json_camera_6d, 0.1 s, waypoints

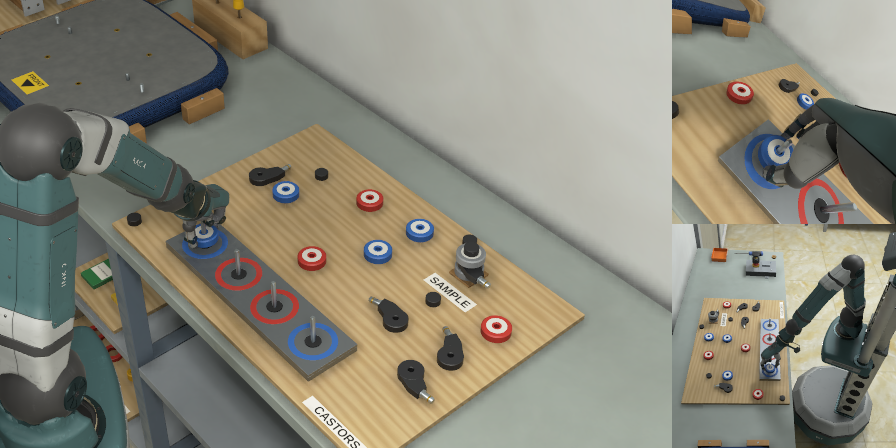R -227 15 1820, -14 67 73, 59 -53 60, 25, tips 15 18 124, 16 74 125, 7 44 63. Base. Camera 1264, 0 -75 -66
{"arm": {"position": [-0.227, 0.015, 1.820], "rotation": [-0.792, -0.516, 0.327, 0.595, -0.530, 0.604], "gripper": 0.025, "thumb": [0.015, 0.018, 0.124], "index": [0.016, 0.074, 0.125], "middle": [0.007, 0.044, 0.063]}, "base": [0.000, 0.000, 0.000]}

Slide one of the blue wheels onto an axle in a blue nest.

{"arm": {"position": [-0.227, 0.021, 1.824], "rotation": [-0.792, -0.516, 0.327, 0.595, -0.532, 0.603], "gripper": 0.012, "thumb": [0.016, 0.028, 0.123], "index": [0.016, 0.063, 0.123], "middle": [0.007, 0.044, 0.063]}, "base": [0.000, 0.000, -0.001]}
